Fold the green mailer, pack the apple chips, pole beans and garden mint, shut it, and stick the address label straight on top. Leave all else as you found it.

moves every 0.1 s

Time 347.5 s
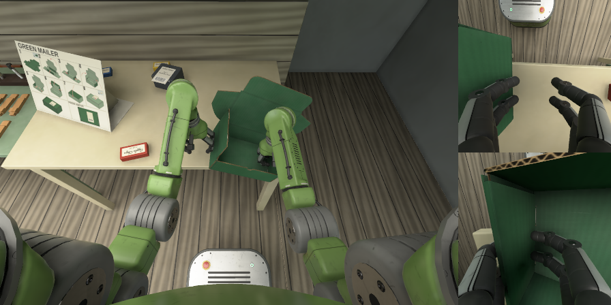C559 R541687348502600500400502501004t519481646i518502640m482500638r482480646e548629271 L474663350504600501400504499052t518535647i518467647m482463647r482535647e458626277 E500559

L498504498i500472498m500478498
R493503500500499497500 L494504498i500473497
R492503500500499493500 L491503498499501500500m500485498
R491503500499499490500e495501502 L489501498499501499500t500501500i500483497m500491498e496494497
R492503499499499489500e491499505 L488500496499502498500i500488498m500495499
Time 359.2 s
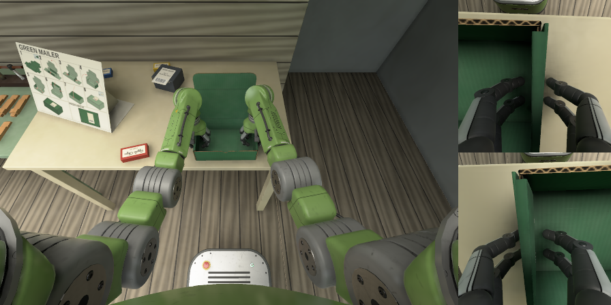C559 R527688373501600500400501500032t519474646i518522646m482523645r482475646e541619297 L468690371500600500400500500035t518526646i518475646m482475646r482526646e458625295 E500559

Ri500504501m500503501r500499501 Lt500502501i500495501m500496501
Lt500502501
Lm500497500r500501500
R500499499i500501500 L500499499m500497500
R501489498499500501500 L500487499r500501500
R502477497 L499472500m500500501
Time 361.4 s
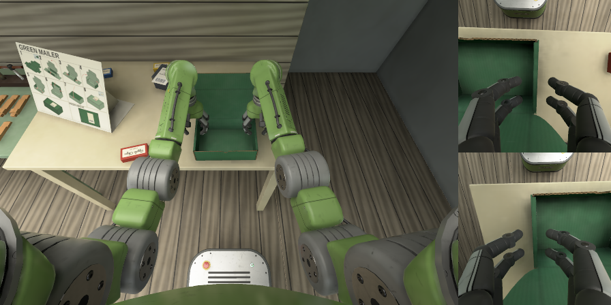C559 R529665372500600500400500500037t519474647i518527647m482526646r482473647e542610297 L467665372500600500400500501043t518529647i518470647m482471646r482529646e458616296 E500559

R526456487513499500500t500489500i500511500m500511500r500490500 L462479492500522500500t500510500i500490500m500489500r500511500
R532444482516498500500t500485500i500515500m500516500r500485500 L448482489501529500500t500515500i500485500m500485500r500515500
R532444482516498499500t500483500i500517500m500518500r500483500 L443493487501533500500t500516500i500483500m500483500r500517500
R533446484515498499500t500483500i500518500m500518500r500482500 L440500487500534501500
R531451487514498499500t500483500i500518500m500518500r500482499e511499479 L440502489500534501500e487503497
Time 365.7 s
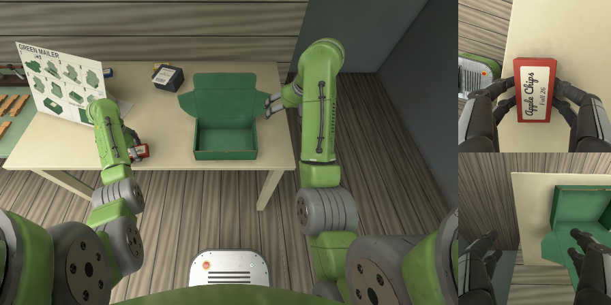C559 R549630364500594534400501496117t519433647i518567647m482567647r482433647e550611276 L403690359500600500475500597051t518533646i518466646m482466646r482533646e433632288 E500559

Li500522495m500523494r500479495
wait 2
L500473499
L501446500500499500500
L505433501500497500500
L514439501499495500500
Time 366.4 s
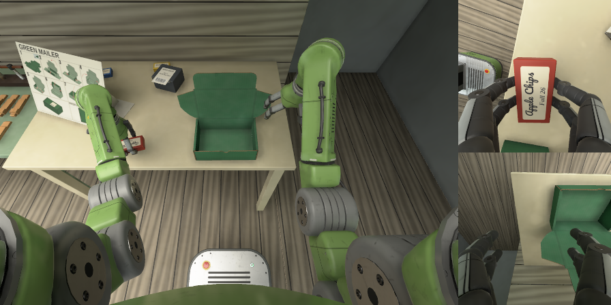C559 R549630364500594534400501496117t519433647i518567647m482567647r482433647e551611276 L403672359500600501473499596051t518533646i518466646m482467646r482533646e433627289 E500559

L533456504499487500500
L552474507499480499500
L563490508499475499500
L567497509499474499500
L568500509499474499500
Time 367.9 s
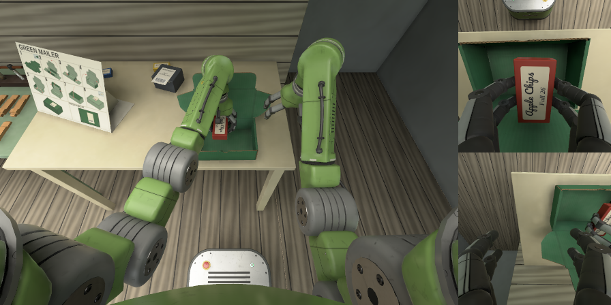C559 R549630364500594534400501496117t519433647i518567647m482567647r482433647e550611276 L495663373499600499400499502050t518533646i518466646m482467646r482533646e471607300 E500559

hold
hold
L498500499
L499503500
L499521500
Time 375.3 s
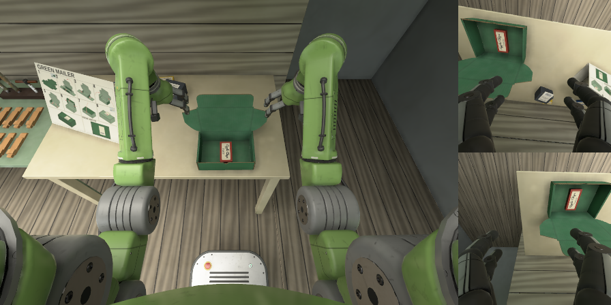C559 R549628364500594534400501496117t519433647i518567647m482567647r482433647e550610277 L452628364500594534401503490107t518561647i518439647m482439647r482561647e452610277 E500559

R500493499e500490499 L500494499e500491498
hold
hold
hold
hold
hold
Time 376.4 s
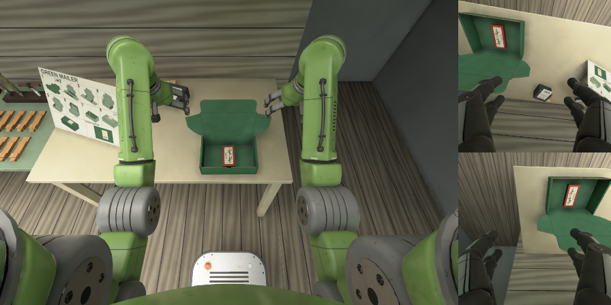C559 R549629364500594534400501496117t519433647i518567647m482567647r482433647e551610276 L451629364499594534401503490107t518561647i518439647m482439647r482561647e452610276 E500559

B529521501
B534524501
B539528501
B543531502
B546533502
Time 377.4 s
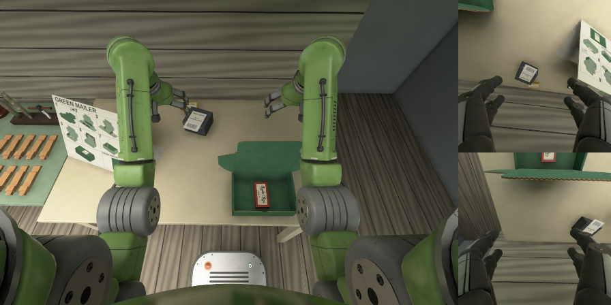C559 R549629364500594534400501496117t519433647i518567647m482567647r482433647e553610273 L452629364500594534401503490107t518561647i518439647m482439647r482561647e454610273 E500559

B559542502
B559542502
B558541502
B557541502
B556540502
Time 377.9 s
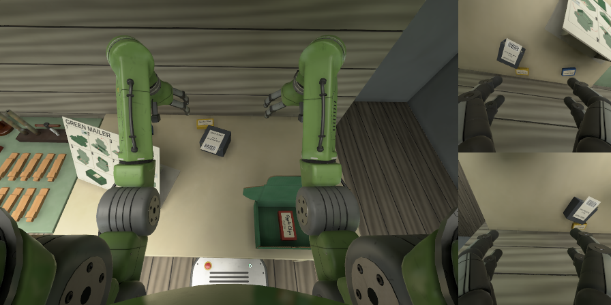C559 R549629364500594534400501496117t519433647i518567647m482567647r482433647e552610273 L452629364500594534401503490107t518561647i518439647m482439647r482561647e454610273 E500559

B554539502
B551537502
B548534502
B544531502
L502499497501500500500 B540528502
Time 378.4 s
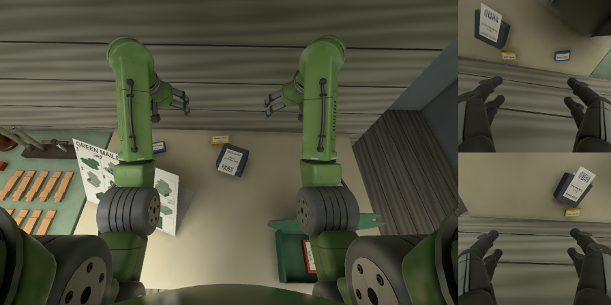C559 R549629364500594534400502496117t519433647i518567647m482567647r482433647e552610274 L452629363500594534401504490107t518561647i518439647m482439647r482561647e454610273 E500559

B535525501
B531522501
B526519501
B520514501
B514510501
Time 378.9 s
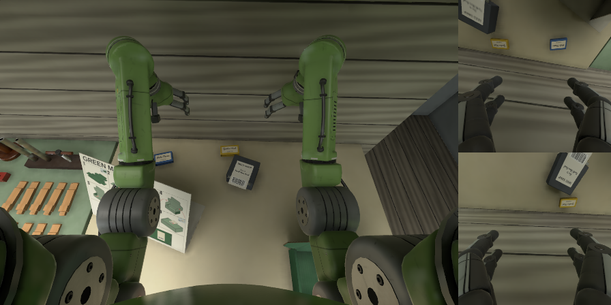C559 R549629363500594534400502496117t519433647i518567647m482567647r482433647e552610275 L452629363500594534401504490107t518561647i518439647m482439647r482561647e453610274 E500559

B508506500
hold
hold
hold
hold
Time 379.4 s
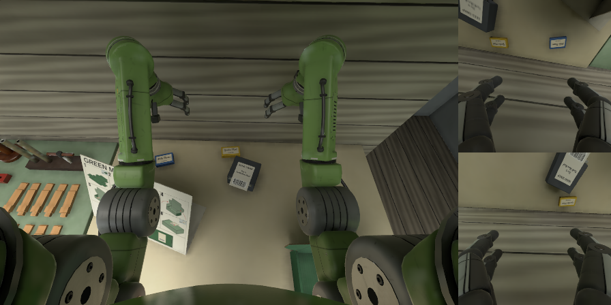C559 R549629364500594534400501496117t519433647i518567647m482567647r482433647e550610277 L452629364500594535401504490107t518561647i518439647m482439647r482561647e452610276 E500559

hold
hold
hold
hold
R481513503498500500500 L484517501492498499500
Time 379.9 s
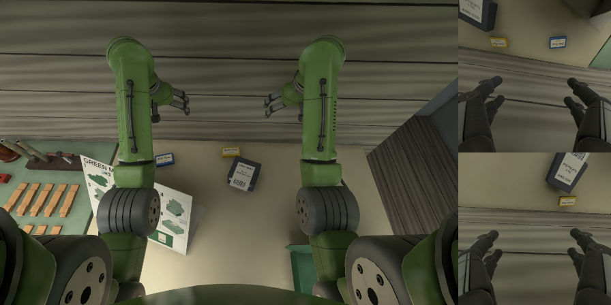C559 R548629364500594534400501496117t519433647i518567647m482567647r482433647e550610277 L451629364500594534401504490107t518561647i518439647m482439647r482561647e452610276 E500559

R460526509495499500500e486505513 L467535505484496498500t500502500i500497500m500497500r500502500
R449533514494499500500e482506517 L458544509480495498500
R449532515495499500500e482503516 L458544509480495498500i500498500m500498500r500502500e483492534
R450532512495499500500 L462546507482495498500e482497534
R452532510495499501500 L467548504484495499500
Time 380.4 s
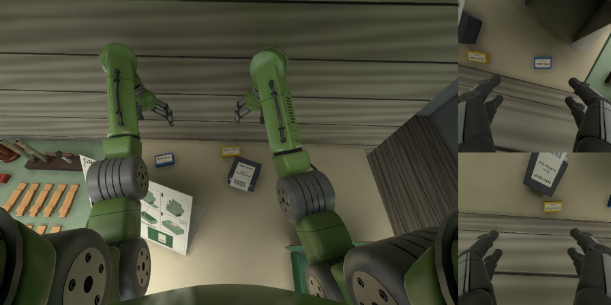C559 R523645370500597523400502494117t519433647i518567647m482567647r482433647e542611284 L431652366503600499402502480112t518564647i518436647m482436647r482564647e444605291 E500559

R455535509495499501500 L474551502488496500500
R460539509496499501500 L481553502491497500500
R466546508497500501500 L488558501495498500500
R473552506498500501500 L495559501
R484556503 L499560499501500501500
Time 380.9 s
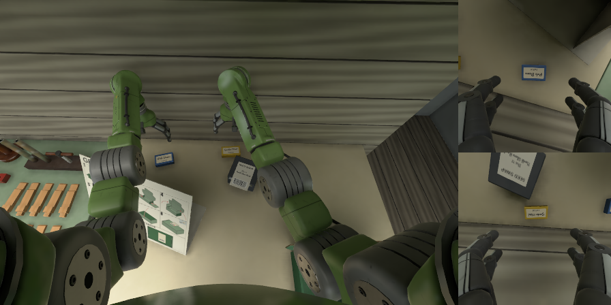C559 R504668375500599515400501494117t519433647i518567647m482567647r482433647e533613293 L424681367504599486403501476112t518564647i518436647m482436647r482564647e439612301 E500559

R494558500 L501555499
R499559499 L501535499
R501556499 L501513499
R502536499
R502515499 L501501499
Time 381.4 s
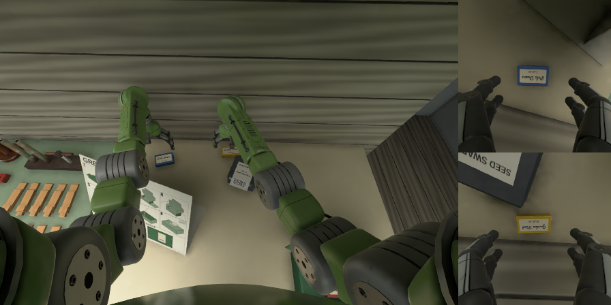C559 R503692375499599516400500494117t519433647i518567647m482567647r482433647e531621294 L424693367504599486403500476112t518564647i518436647m482436647r482564647e439617301 E500559

hold
R501501499500500500500
R501500499
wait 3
L501500499
R501501499
hold
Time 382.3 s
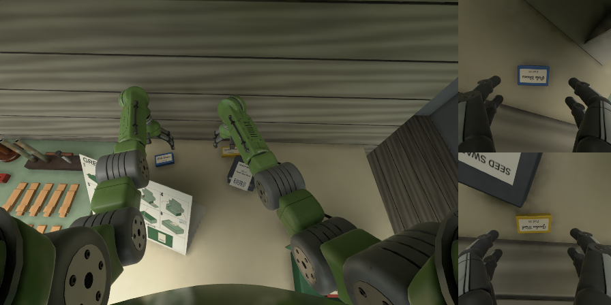C559 R503693375499599516400500494117t519433647i518567647m482567647r482433647e532621294 L424693367503599487403500476112t518564647i518436647m482436647r482564647e439617301 E500559

L501500499
R501500499
hold
R501509499t500501500r500501500e499494503 L502509498t500497500i500502500m500502500r500498500e500494504
R501525500t500506501i500493502m500493502r500507502 L503525496499500500500t500492501i500510502m500510502r500490502
R501535500t500502500i500499500m500499500r500501500 L504535495499501500500t500498500i500502500m500502500r500498500
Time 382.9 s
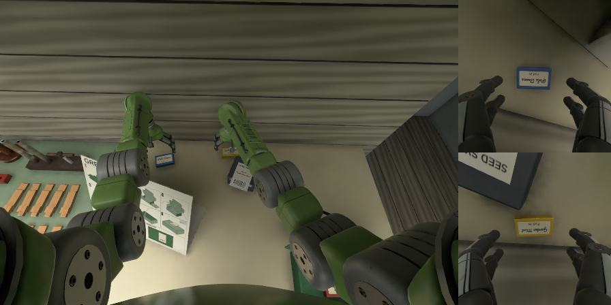C559 R504701376499599515400500493111t519437647i518564648m482564648r482436648e531621295 L425701367504599485403500476102t518558647i518441648m482441648r482559648e439617303 E500559

R501537499t500502501i500497501m500496501r500504501 L503537495t500494500i500509501m500509501r500491501
R501530500t500507501i500488502m500488502r500512502 L502530497t500504499i500496499m500496499r500504499
R501524499t500499499i500501499m500501499r500499499 L501523497i500496499m500496499
R501519498t500502500i500498500m500498500r500502500 L501518497
R500516498t500496499i500506498m500507498r500493498 L501517497t500501500
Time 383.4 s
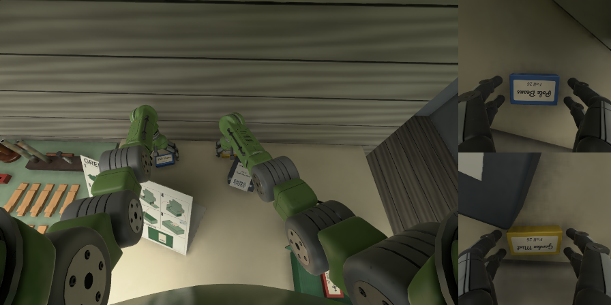C559 R504714375499599515400500494105t519439647i518560648m482560648r482440648e530622299 L425714365504599485403500477107t518562646i518439647m482439647r482561647e438619306 E500559

R500513499t500503499i500500498m500499498r500501498 L501513498t500492500i500504500m500504500r500496500
Rt500505499m500499499r500501499
Rt500506499i500497499m500497499r500503499 L501502499t500495500i500504500m500505500r500495500
Rt500504500i500494500m500495500r500505500 Li500504500m500505500r500495500
Ri500493501r500505500 Li500504500m500505500r500495500
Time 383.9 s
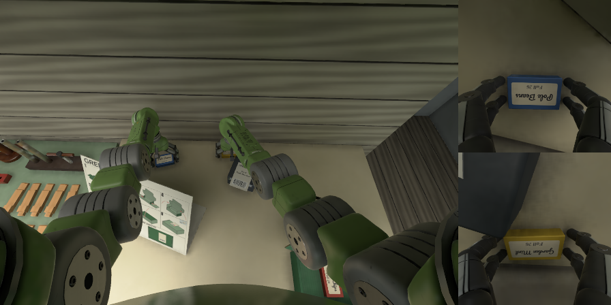C559 R504716376499599516400500493100t519443646i518559646m482557647r482443646e529622301 L425716365503599486403500477095t518555647i518444647m482443646r482559646e438619307 E500559

Ri500493501m500495500r500505500 Lt500499500i500504500m500505500r500494500
R501502499t500503500i500493501m500495500r500505500 Lt500498500i500504500m500506500r500494500
Rm500495500r500505500 Lt500498500i500504500r500493501
Rt500503500i500493500m500495500r500505500 Lt500498500i500505500m500506501r500493501
Rt500503500m500499500r500501500 Lt500498500i500505500m500506501r500493501
Rt500504500i500493500 Lt500497500i500505500m500506500
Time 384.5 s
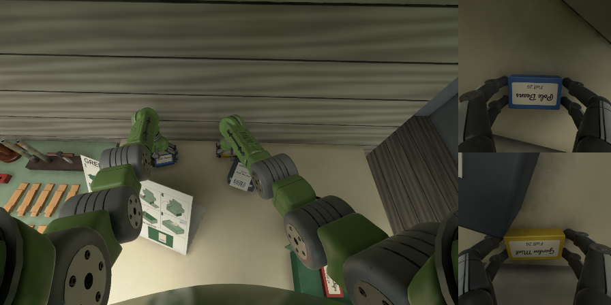C559 R504716376499599516400500493092t519446646i518555646m482552646r482448646e529622301 L425716365503599486403500477085t518552647i518451647m482448647r482554646e438619307 E500559

Rt500504500i500493501 Lt500497500i500505500m500505500r500494500
Rt500504500i500493501 Lt500499500i500499500m500505500
Rt500499500i500493501 Lt500502500i500499500m500506500r500494500
Rt500499501i500497501r500501500 Lr500494500
Rt500506501i500489501m500490501r500510501 Lt500497500i500504500m500504500r500495501
Rt500513500i500479500m500481500r500520500 Lt500489500i500513499m500513500r500486500
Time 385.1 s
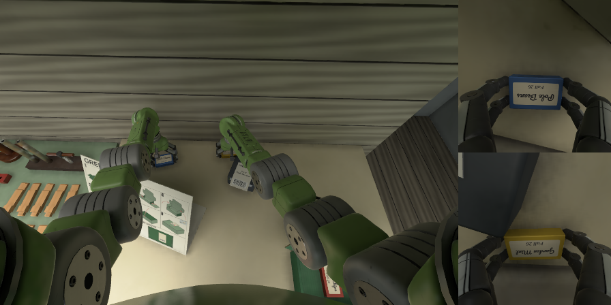C559 R504716376499599516400500493086t519449647i518551646m482551647r482449647e529622301 L425716365503599486403500477083t518551647i518452647m482452646r482551646e438619307 E500559

Rt500518499i500473498m500474498r500526498 Lt500484499i500522498m500522498r500477499
Rt500516499 Lt500483499i500524497m500525497r500473498
hold
Lr500475498
Li500523498m500524498
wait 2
R501479499 L500478501
R501456499 L500454502
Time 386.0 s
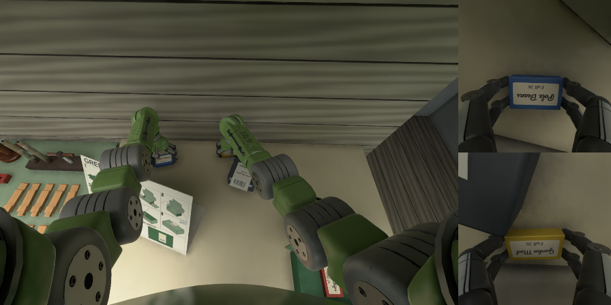C559 R504714375499599515400500494083t519451646i518550646m482550647r482451647e530622299 L425714365503599486403500477080t518550646i518454647m482454646r482549646e439619305 E500559

R501441499501499499500 L500439503500502500500
R501440497500497499500 L500438501500504500500e502490492
R501439498500493498500 L500437502501510501500
R501440500501488496500e500490496 L500438502503517502500e502493498
R503443499501481494500e499500498 L502443500504524503500e507490489
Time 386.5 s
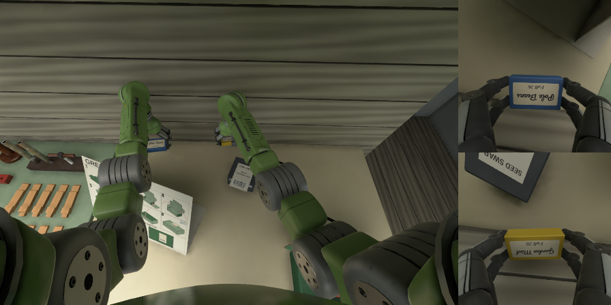C559 R504684375500598518401503484083t519451647i518550646m482550647r482451647e532619293 L425683367500599489400499491080t518550646i518454647m482454646r482549646e441618299 E500559

R507442497502474493500 L505447498506529503500
R518446494503471492500 L510453496506532504500
R529453490503470492500 L515459495506532504500
R538458488503469491500 L519462495506532504500
R544462488503469491500 L522466495506532504500
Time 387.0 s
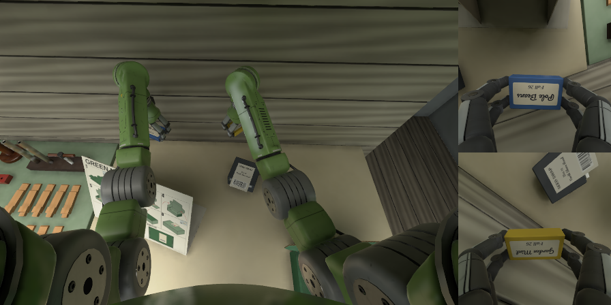C559 R515658373503597524423518439083t519451647i518550646m482550647r482451647e536620287 L430660366491600504410490543080t518550646i518454647m482454646r482549646e446617290 E500559

R546464488502469491500 L523469495506532504500
R547464487502469491500 L523470495506532504500
R547465486503469491500 L523470495506532504500
R547465486503469491500 L523471495506532503500
R548464486503469491500 L523471494507532503500
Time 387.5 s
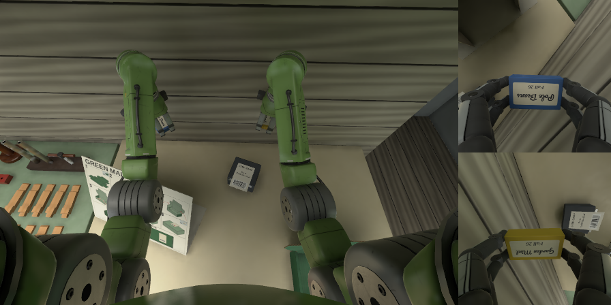C559 R538639366502595531471530409083t519451647i518549646m482550647r482451647e546619281 L442643365491597521450477584080t518550646i518454647m482454646r482549646e451618283 E500559

R545466487503471492500 L523471494507532504500
R530478491502480494500 L523471495507531504500
R513491496 L521473496506530503500
L514483497504520502500
hold
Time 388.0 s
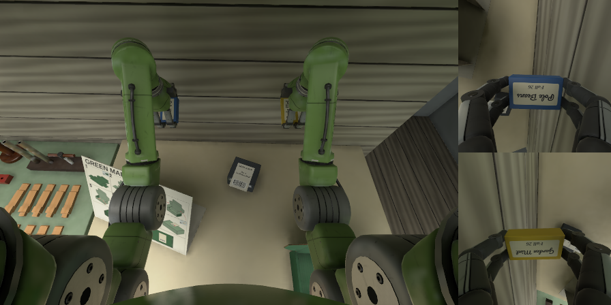C559 R551629363500594534500534406083t519451647i518549646m482550647r482451647e551617280 L453629363499594535500465594080t518550646i518454647m482454646r482549646e452617280 E500559

L500500499
hold
hold
hold
hold
L499501499
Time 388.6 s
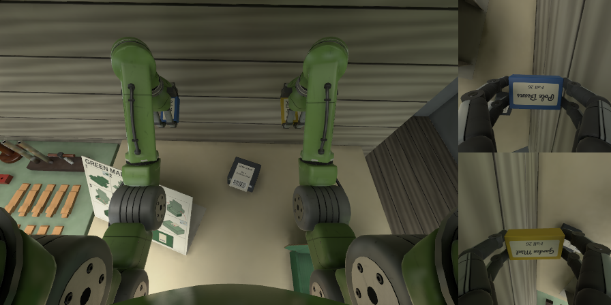C559 R551629363500594534500534406083t519451647i518549646m482550647r482451647e551617280 L453629363500594535500465594080t518550646i518454647m482454646r482549646e452617280 E500559

hold
hold
hold
B499499500
B495497500
B489493500
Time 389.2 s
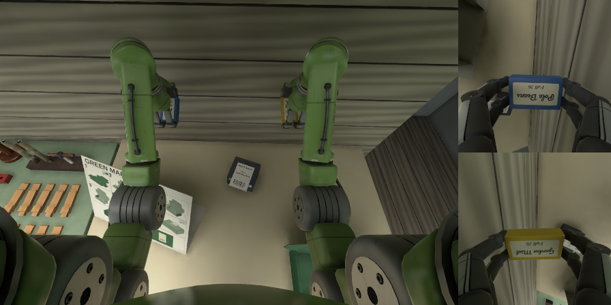C559 R551630363500594534500534406083t519451647i518549646m482550647r482451647e551617279 L453630363500594534500466594080t518550646i518454647m482454646r482549646e453617279 E500559

B483488499
B477484499
B471480499
B465477499
L501500498 B460473499
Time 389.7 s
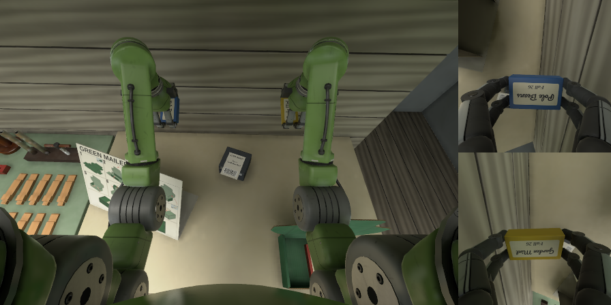C559 R551629363500594534500534406083t519451647i518549646m482550647r482451647e550617281 L453630363500594534500466594080t518550646i518454647m482454646r482549646e451617281 E500559

B456471499
L501500498 B452468498
B448465498
B444462498
B442461498
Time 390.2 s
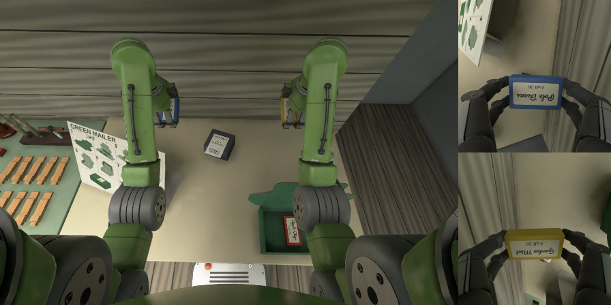C559 R551629363500594534500534406083t519451647i518549646m482550647r482451647e549617282 L453630363500594534500466594080t518550646i518454647m482454646r482549646e451617282 E500559

B440460498
B439459498
B438458498
B438459498
B438459499
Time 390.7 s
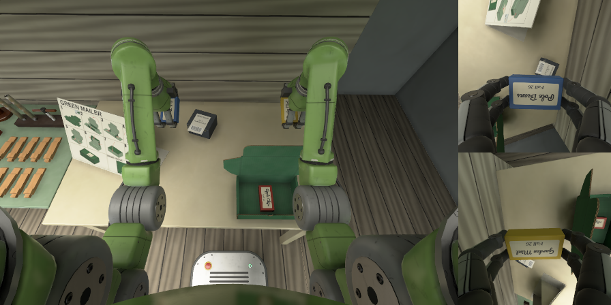C559 R551629363500594534500534406083t519451647i518549646m482550647r482451647e549617283 L453630363500594535500465594080t518550646i518454647m482454646r482549646e450617283 E500559

B440460498
B441460498
B444462498
B447464499
B451467498
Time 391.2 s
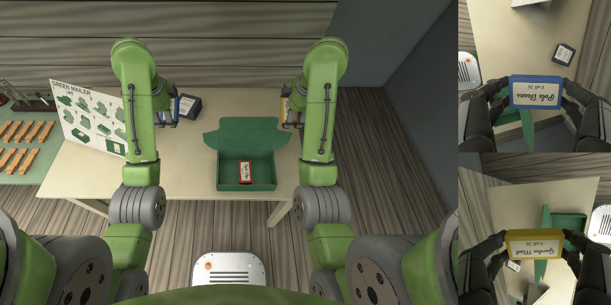C559 R551629363500594534500534406083t519451647i518549646m482550647r482451647e549617283 L453629363500594535500465594080t518550646i518454647m482454646r482549646e450618283 E500559

B454470498
B459473499
B464476499
B470479499
B475483499
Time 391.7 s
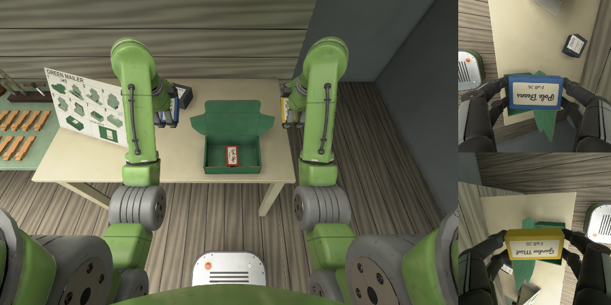C559 R551629364500594535500535406083t519451647i518549646m482550647r482451647e549617282 L453629363500594535500465594080t518550646i518454647m482454646r482549646e451618282 E500559

B481487500
B487491500
B494496500
hold
hold
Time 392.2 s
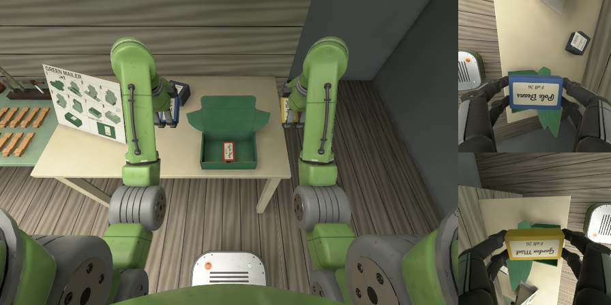C559 R551629363500594534500534406083t519451647i518549646m482550647r482451647e551617280 L453629363500594535500465594080t518550646i518454647m482454646r482549646e452618280 E500559

hold
hold
L501499497500501500500
hold
L500501499500500500500
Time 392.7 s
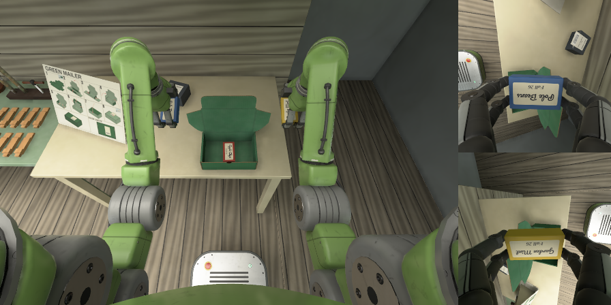C559 R551629363500594534500534406083t519451647i518549646m482550647r482451647e551617280 L453629363500594534501466594080t518550646i518454647m482454646r482549646e452617280 E500559

hold
hold
L500500498
R500501498 L500501498
R500505498e500505500 L500505499e500505501
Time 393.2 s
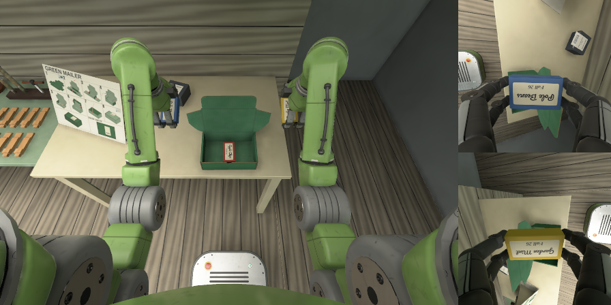C559 R551630363500594534500534406083t519451647i518549646m482550647r482451647e551617280 L453630363500594534500466594080t518550646i518454647m482454646r482549646e452617280 E500559

R500514499e500513501 L500513499e500512501
R500522499e500520500 L500522499e500520500
R500527499e500524499 L500527499e500524499
R500528499e500525499 L500528499e500525499
R500526499e500525500 L500526499e500524500
